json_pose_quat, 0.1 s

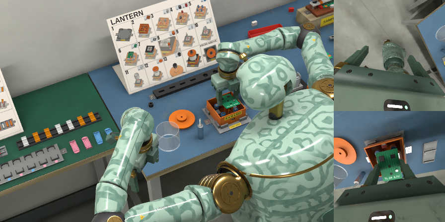R 469 -193 85, 1 0 -100, -34 -94 0, 55. L 350 299 217, 0 0 -100, 32 -95 0, 110. Base. Camera -481 890 1471, 54 -46 -71, -69 -72 -7
{"right": {"position": [0.469, -0.193, 0.085], "rotation": [0.000, -0.985, 0.175, -0.005], "gripper": 0.055}, "left": {"position": [0.350, 0.299, 0.217], "rotation": [0.001, 0.986, 0.164, 0.000], "gripper": 0.110}, "base": [0.000, 0.000, 0.000]}

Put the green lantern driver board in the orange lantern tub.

{"right": {"position": [0.467, -0.190, 0.084], "rotation": [0.000, -0.985, 0.174, -0.001], "gripper": 0.051}}
